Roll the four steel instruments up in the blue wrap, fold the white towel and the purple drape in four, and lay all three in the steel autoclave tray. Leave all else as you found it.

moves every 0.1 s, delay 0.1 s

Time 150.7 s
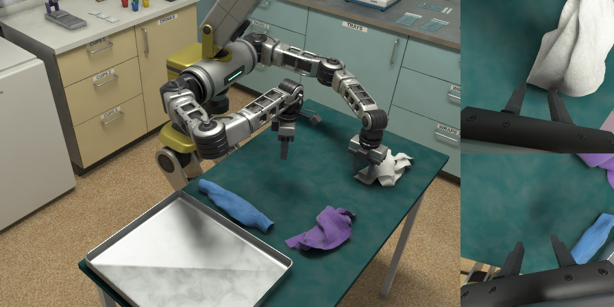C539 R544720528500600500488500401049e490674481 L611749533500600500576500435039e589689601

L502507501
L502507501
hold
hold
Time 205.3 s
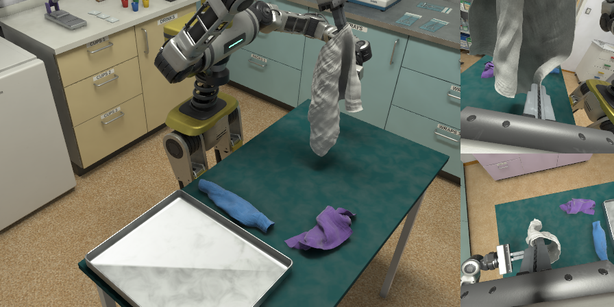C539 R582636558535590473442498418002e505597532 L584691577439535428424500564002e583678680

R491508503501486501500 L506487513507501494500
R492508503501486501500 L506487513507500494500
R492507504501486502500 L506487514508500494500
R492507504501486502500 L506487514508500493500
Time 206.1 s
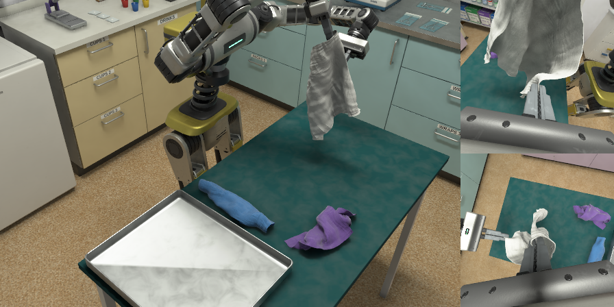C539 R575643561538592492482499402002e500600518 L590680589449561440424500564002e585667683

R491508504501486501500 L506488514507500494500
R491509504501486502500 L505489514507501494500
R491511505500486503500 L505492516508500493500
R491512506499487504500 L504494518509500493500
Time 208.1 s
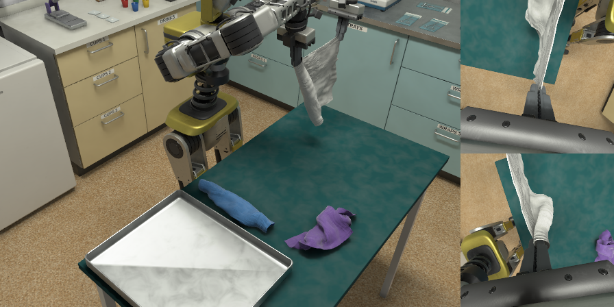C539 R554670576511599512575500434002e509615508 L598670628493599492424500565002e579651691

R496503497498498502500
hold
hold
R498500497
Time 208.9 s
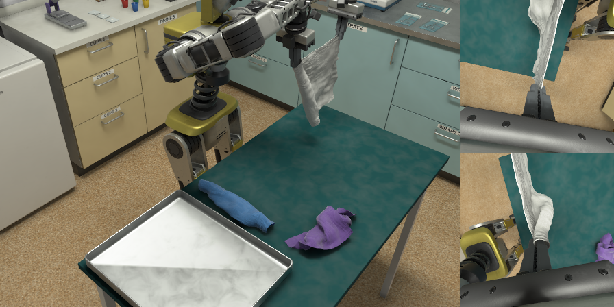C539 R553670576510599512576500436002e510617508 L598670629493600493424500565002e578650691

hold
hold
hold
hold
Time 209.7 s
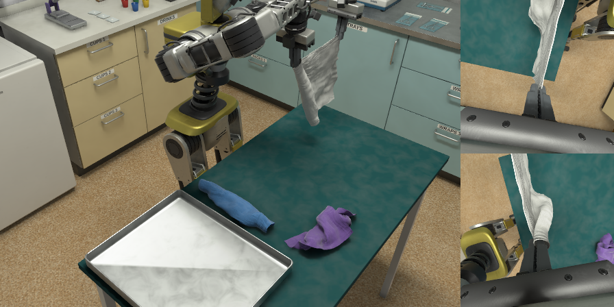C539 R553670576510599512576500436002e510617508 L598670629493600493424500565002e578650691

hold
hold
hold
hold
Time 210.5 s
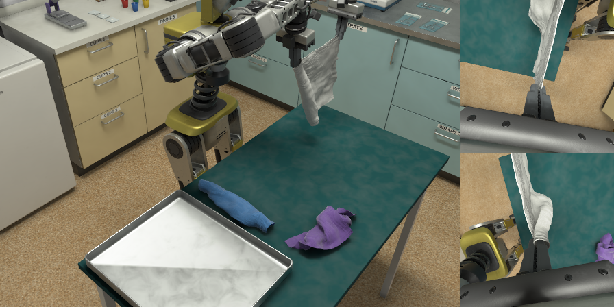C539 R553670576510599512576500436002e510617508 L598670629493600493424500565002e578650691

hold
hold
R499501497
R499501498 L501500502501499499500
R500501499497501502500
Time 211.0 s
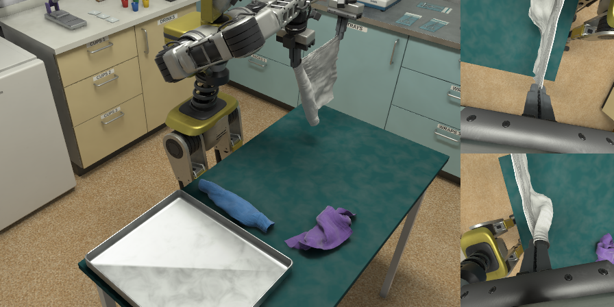C539 R554670576510599512577500436002e510617508 L598670629494600493424500565002e578650691

R500501499 L502500501501499498500
hold
hold
L501500501501500500500
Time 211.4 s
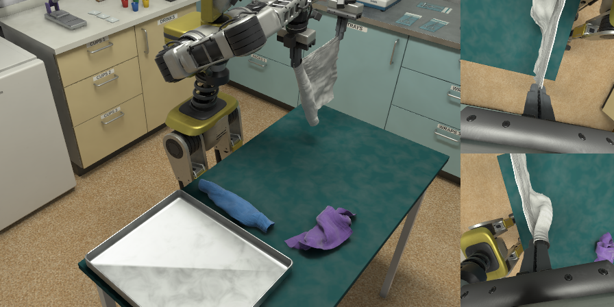C539 R554671576509599510576500435002e511616510 L599670629495600493423500564002e578650691

L501500501
hold
hold
R500500499499508502500
R501499500499515503500
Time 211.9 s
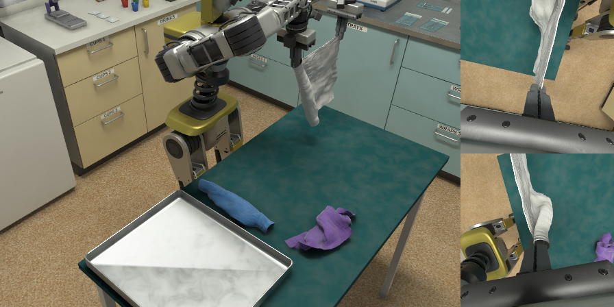C539 R554671576509599510575500434002e511616510 L598670629495600494423500564002e578650691

R502499501498517504500
R502500502498518504500
R503500502499518503500e500491510
R503499502499518502500
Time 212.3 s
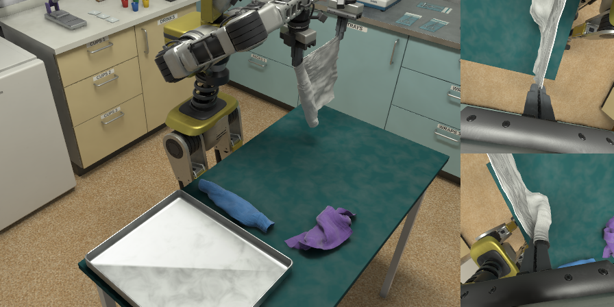C539 R555670577506600507559502419002e512614513 L599670629495600494423500564002e578650691

R502499502499518502500
R502500502499518503500
R502500502500518502500
R502500502500519501500
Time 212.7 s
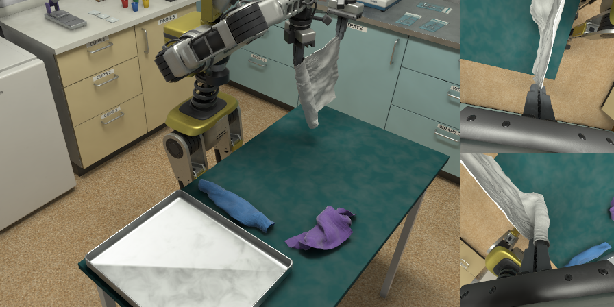C539 R556670578503600504532503405002e512611518 L599670629495600494423500564002e578650691

R501500501499519501500
R500500500499519501500e496492508
R500500500499519501500
R501499501499519501500
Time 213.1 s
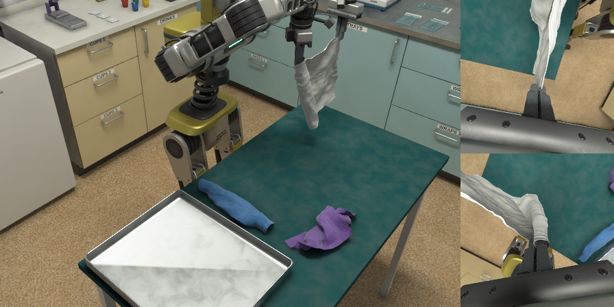C539 R556671579503600502503502400002e511608521 L599671629495600494423500564002e579650691

R501499501500520501500
R500500501500519501500
R500500500499519501500
R501500500499519501500e497492508
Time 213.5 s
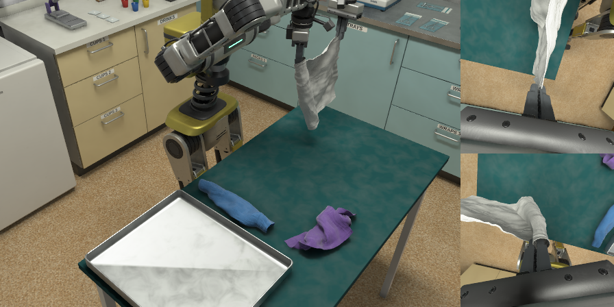C539 R557670579502600501476501403002e511606523 L599670629495600494423500564002e579650691

R501500500499519501500
R500500501499519501500
R500500501500519501500
R500500500500518501500
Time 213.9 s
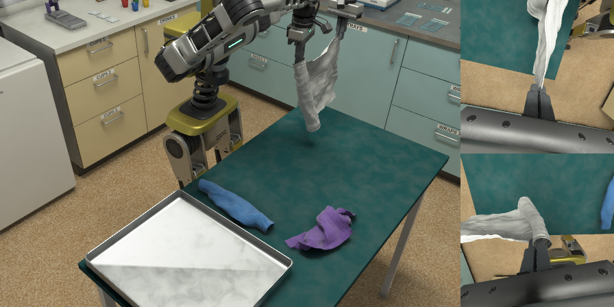C539 R557670580500600499446499416002e509603527 L599670629495600494423500564002e578650691

R500500500500511500500
hold
hold
hold
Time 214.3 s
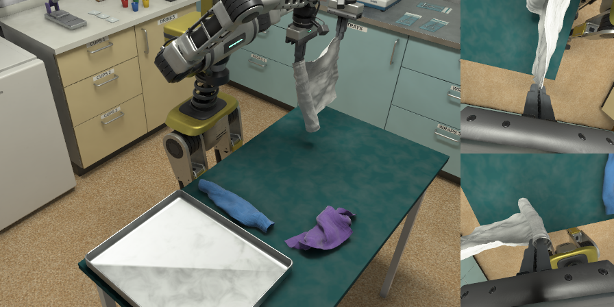C539 R557670580499600499435499424002e509603528 L599670629495600494423500564002e578650691

hold
hold
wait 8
R502504499501500499500 L500494495501500499500e503493495
R505508498502500498500e499501497 L501487490502500498500e507484491
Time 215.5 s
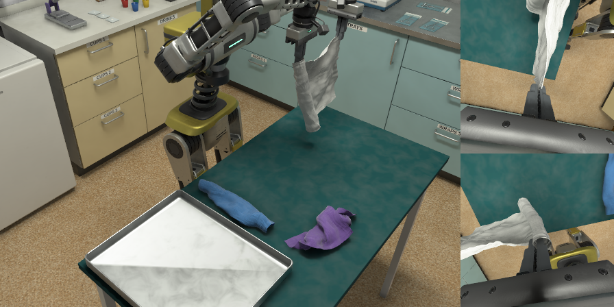C539 R557671580500600500435500424002e509603527 L599669628495600495423500564002e579649690

R505509497503501498500 L502484488503500497500e507480489
R506510497504501497500 L502483487504500497500e507477487
R507514497505500496500 L502479484505500496500e508472482
R509517496506500495500 L503475481505500495500e507468479
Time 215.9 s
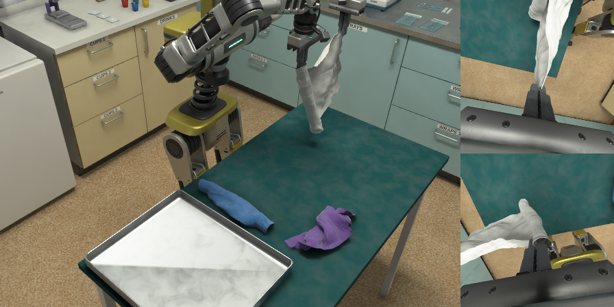C539 R560676578505600506435507424002e509604524 L600661622501600501423500564002e582638684

R509517496506500494500 L503474479505500495500e504465477
R509516497506500495500 L502474480505500495500e501465476
R509516497506500495500 L502474480506500495500e499466475
R509517497506500495500 L503474480506500496500e497466473
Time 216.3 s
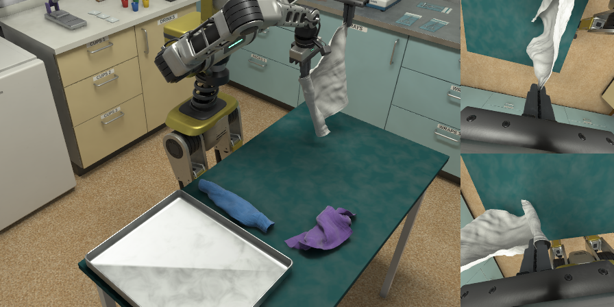C539 R564683577512598514436518426002e510607520 L600651614507599508424500564002e583627676

R509517496506500495500 L503474480505501496500e493467473
R508515496506500495500 L502475481505501495500e491469474
R507512496506500495500 L502478483505500495500e490472475
R505508496505500496510 L502482487504500496500e490479480
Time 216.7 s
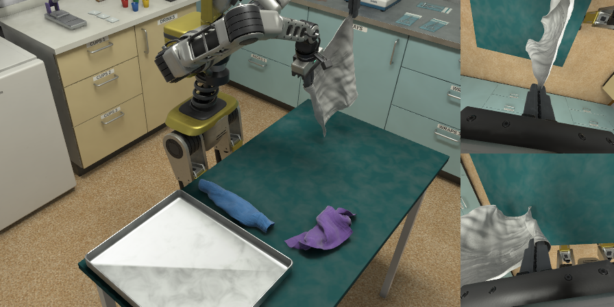C539 R568690575520595524438531428002e510612513 L602639605515597518424500565002e579609662

R503504497502500498506 L502488491e494488487
R501498497 L501494495e497494493
R499494497 L500498499
R497492497500500500513
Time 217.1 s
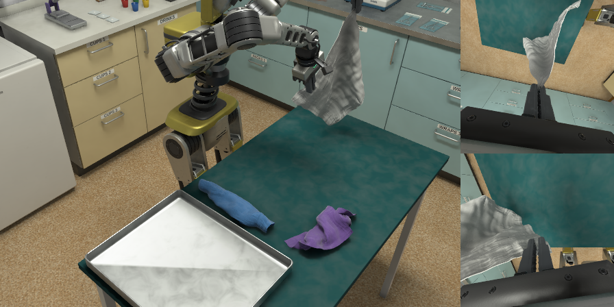C539 R568690573522594526439534429006e509613511 L602635602517597519424500565002e577605658

R496491497 L500500500
R497491497500500500506
R498491497
R498493497
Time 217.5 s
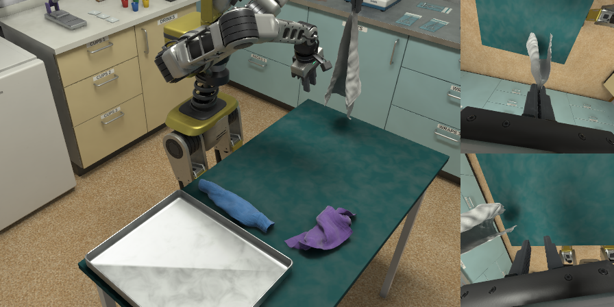C539 R567686572522594526439534429025e506612509 L602635602517597519424500565002e577605658

hold
hold
hold
R498502497500494495503
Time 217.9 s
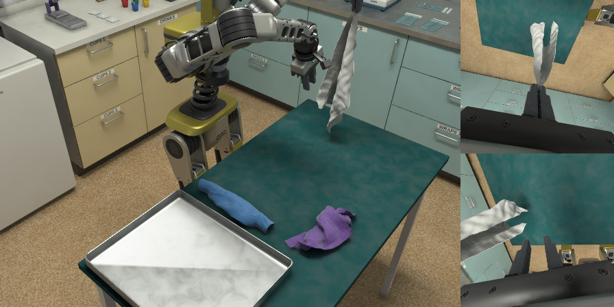C539 R566685572522594526439534429025e506611509 L602635602517597519424500565002e577605658

R496504494501489490504
R495505492501488489500
R496505492501488489503
R496505493501488489500
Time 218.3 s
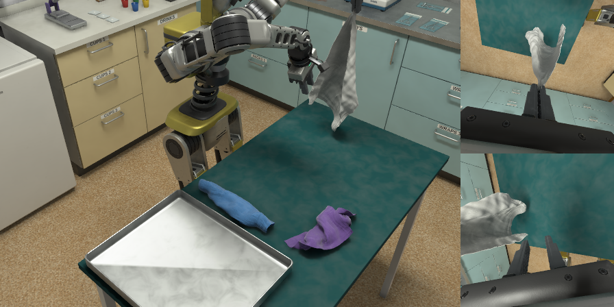C539 R565687568532590531458543420032e501614502 L602635602517597519424500565002e577605658

R496505493501488489500e488507484
R496505492501487490500e488508484
R495505492501487490504e487512482
R495505492501488489500 L500500500501500500500
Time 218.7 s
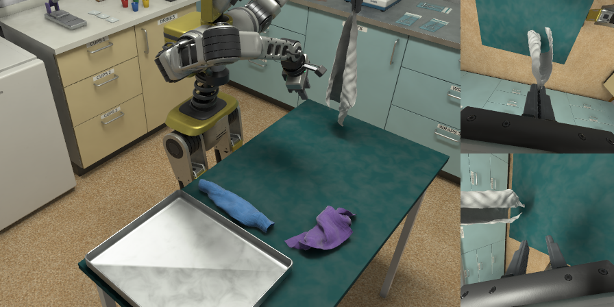C539 R563690565539583540482549415036e495618494 L602635602517597519424500565002e577605658

R496505492501488489500
R496505493501488489500
R496505493501488489504
R497506493501488489500
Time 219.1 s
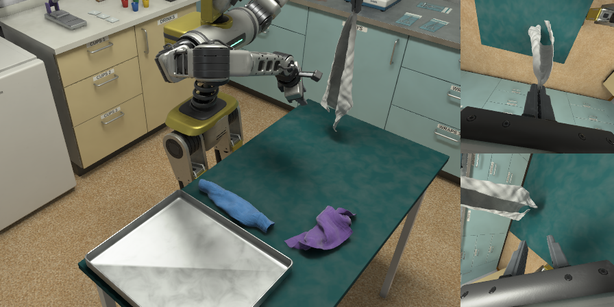C539 R561692562545575548507551414040e489626486 L602635602517597520424500565002e577605658

R498507494500488489500
R500509496500490488500
R502511498499492486500
R504513499499493484500
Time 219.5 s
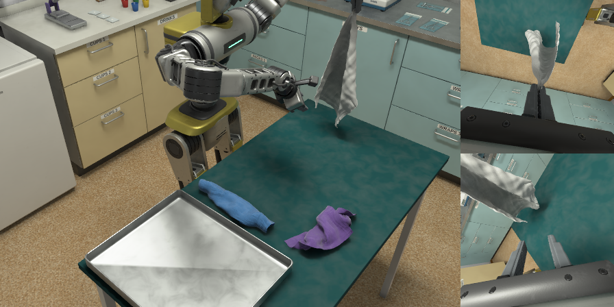C539 R561696560550566555530546417040e485635481 L602635602517597520424500565002e577605658

R504514500499492484503
R504514501499492485500
R505514501499493485500
R504514500499493485500
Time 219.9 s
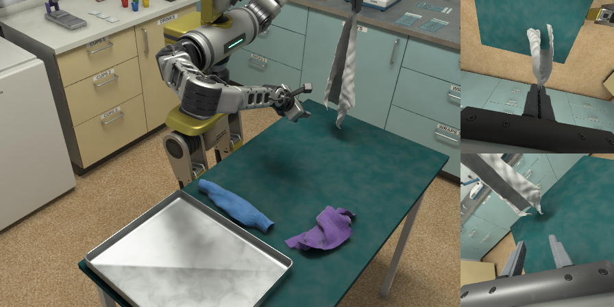C539 R563702560558554561550535421043e484645479 L602635602517597520424500565002e577605658

R504514499499493484500
R505514500499493484500
R505514500499493485500
R505514500499493485500
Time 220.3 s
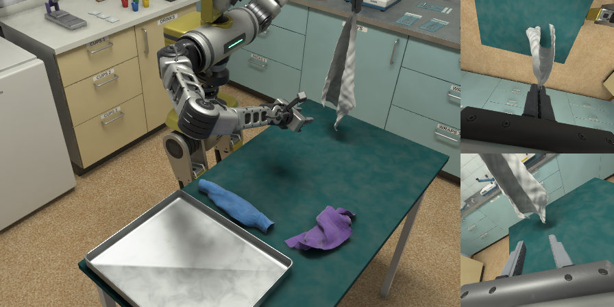C539 R564708560562543566564522426043e483655477 L602635602517597520424500565002e577605658

R504515501499493484503
R504515500499493484500
R504513500499493486500
R503508500500496492500
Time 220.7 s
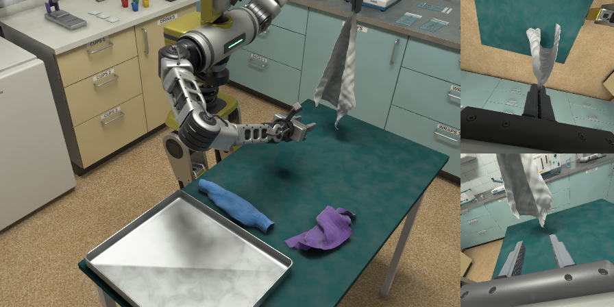C539 R566715560562528573576502435046e483666479 L602635602517597520424500565002e577605658

hold
hold
R499500500500500500500
R500500500
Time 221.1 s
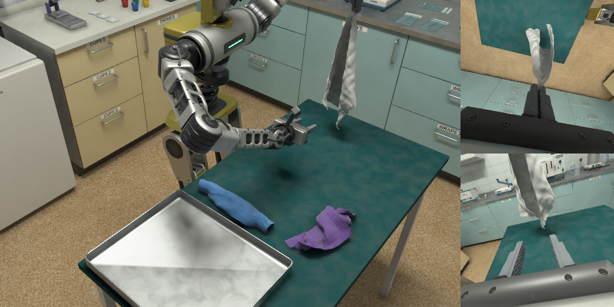C539 R567715560562526574576500435046e484667479 L602635602517597520424500565002e577605658

hold
hold
hold
hold
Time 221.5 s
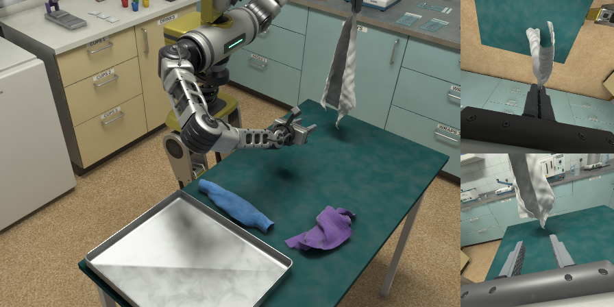C539 R567715560562526574576500436046e484667479 L602635602517597520424500565002e577605658

hold
hold
hold
hold
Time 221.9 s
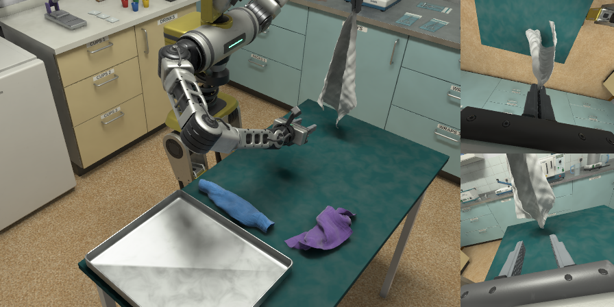C539 R567715560562526574576500436046e484667479 L602635602517597520424500565002e577605658

hold
hold
hold
hold
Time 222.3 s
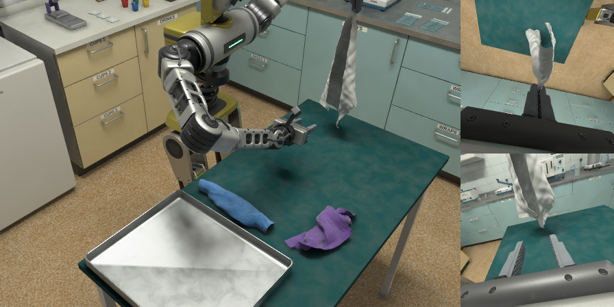C539 R567715560562526574576500436046e484667479 L602635602517597520424500565002e577605658

hold
hold
hold
hold
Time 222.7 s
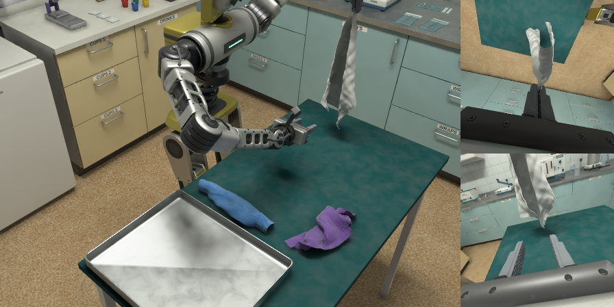C539 R567715560562526574576500436046e484667479 L602635602517597520424500565002e577605658

hold
hold
hold
hold
